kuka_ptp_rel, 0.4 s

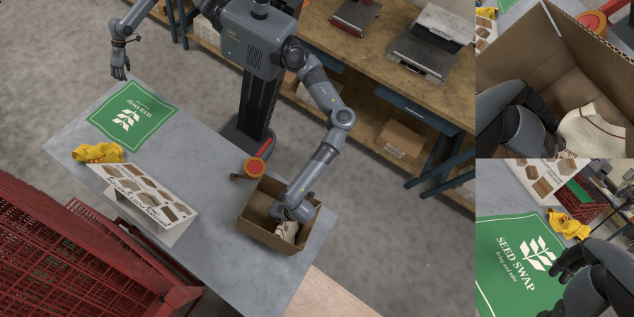R joints -47 79 26 108 105 -41 -38, 388 -533 145, 0 1 -100, 91 40 1, 50, tips 17 14 124, 27 80 125, 6 80 124, -16 80 121. L joints 46 78 -58 73 110 -72 -84, 530 503 135, -4 31 -95, -13 94 31, 0, tips 16 -36 123, 24 -52 125, 6 -52 125, -13 -48 121. Torso joints 736. Base. Camera 907 447 1299, -37 -19 -91, -58 81 7

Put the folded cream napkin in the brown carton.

R: PTP_REL {A1 0.10, A2 -0.03, A3 -0.26, A4 -0.05, A5 -0.02, A6 0.15, A7 -0.10}
R: GRIP(49.5)
L: PTP_REL {A1 -0.84, A2 -2.82, A3 -0.97, A4 -0.88, A5 2.48, A6 2.78, A7 -0.83}
SET_torso({t1 1.5})
